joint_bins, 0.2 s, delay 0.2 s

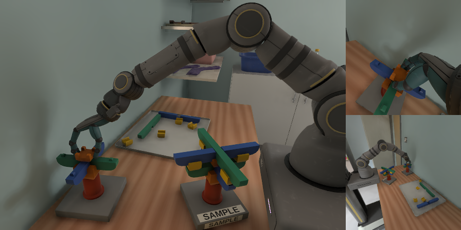R joints 13 49 21 78 22 22 -24, 641 102 163, -5 34 -94, 99 16 1, 38, tips 13 12 104, 18 64 105, 3 63 104. Torso joints 547. Base. Camera 298 477 492, 24 -88 -42, -96 -27 2

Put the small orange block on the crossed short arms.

127 123 126 128 128 132 131 175 128 126 128 128 130 128 128 133 128 128 128 128 128
